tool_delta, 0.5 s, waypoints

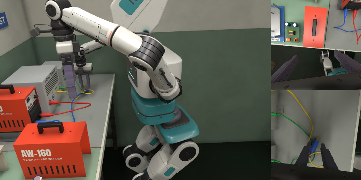R -358 652 1349, 1 99 14, 100 0 -4, 34. L -235 339 709, 0 100 0, -25 0 97, 128. Base. Camera 1484, -2 46 89, 100 4 0

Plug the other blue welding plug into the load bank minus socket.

R489497531500500501466 L500500500 B500500500
